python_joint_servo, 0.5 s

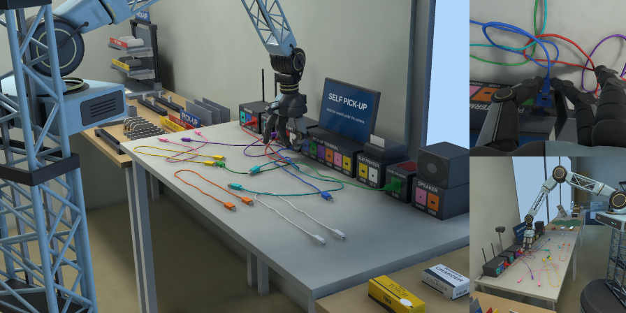R joints 27 60 11 87 -16 31 -77, 781 -245 57, 7 0 -100, 35 94 3, 10, tips 0 -19 175, 30 96 176, 0 14 177, -30 94 176. Torso joints 635. Base. Camera -932 -1194 705, 78 53 -33, 55 -83 -4
arm.servo_j([0.472, 1.046, 0.200, 1.519, -0.286, 0.539, -1.348])
arm.gripper.move(0.010)
arm.move_thumb(0.000, -0.019, 0.175)
arm.move_index(0.030, 0.096, 0.176)
arm.move_middle(0.000, 0.014, 0.177)
arm.move_ring(-0.030, 0.094, 0.176)
torso.move(0.635)
base.move(0.000, 0.000, 0.000)

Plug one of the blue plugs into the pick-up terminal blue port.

arm.servo_j([0.472, 1.060, 0.204, 1.484, -0.284, 0.559, -1.353])
arm.gripper.move(0.000)
arm.move_thumb(0.000, -0.002, 0.167)
arm.move_middle(0.000, -0.013, 0.164)
arm.move_ring(-0.030, 0.095, 0.177)
